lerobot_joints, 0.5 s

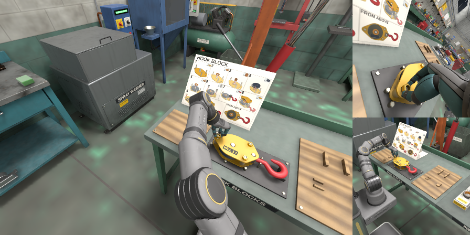R joints -80 59 -69 66 16 84 89, 470 268 68, 0 0 -100, 42 -91 0, 6, tips 12 25 104, 13 52 105, 5 37 53. Torso joints 483. Base. Camera 9 204 589, 61 38 -70, 53 -85 0
{"j1.pos": -79.5, "j2.pos": 58.9, "j3.pos": -68.9, "j4.pos": 66.0, "j5.pos": 16.4, "j6.pos": 84.0, "j7.pos": 89.2, "grip.pos": 8, "thumb_x.pos": 12.5, "thumb_y.pos": 25.5, "thumb_z.pos": 104.2, "index_x.pos": 13.0, "index_y.pos": 51.6, "index_z.pos": 104.9, "middle_x.pos": 5.2, "middle_y.pos": 37.4, "middle_z.pos": 53.0, "t1.pos": 482.7, "forward.pos": 0.0, "left.pos": 0.0, "turn_left.pos": 0.0}

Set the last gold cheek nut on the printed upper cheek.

{"j1.pos": -84.2, "j2.pos": 55.7, "j3.pos": -70.1, "j4.pos": 73.1, "j5.pos": 14.8, "j6.pos": 75.5, "j7.pos": 80.9, "grip.pos": 12, "thumb_x.pos": 12.3, "thumb_y.pos": 22.7, "thumb_z.pos": 104.5, "index_x.pos": 12.9, "index_y.pos": 53.1, "index_z.pos": 104.9, "middle_x.pos": 5.1, "middle_y.pos": 37.5, "middle_z.pos": 53.0, "t1.pos": 482.5, "forward.pos": 0.1, "left.pos": 0.0, "turn_left.pos": 0.0}
